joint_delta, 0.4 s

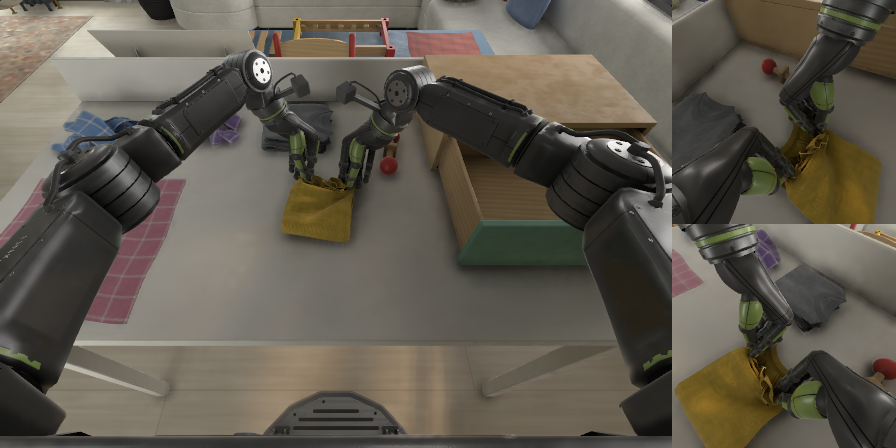R joints 77 20 -82 64 91 -68 30, 553 -24 892, -51 22 -83, 84 36 -41, 0, tips 13 45 124, 22 53 126, 4 57 125, -13 47 122, -28 49 109. L joints 74 13 -68 45 88 -82 -2, 570 64 893, -55 -5 -83, -68 60 42, 0, tips 12 -50 122, 21 -47 125, 4 -58 127, -12 -47 122, -27 -49 109. Torso joints 415. Base. Head 0 54. Camera 98 0 1374, 59 0 -81, 0 -100 0

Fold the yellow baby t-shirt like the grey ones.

R495448516370535466421500t509543473i497472485m501486494r500501500l500500500 L532402501285507476399500t510464475i497523487m500518491r500500500l500499500 B500500500
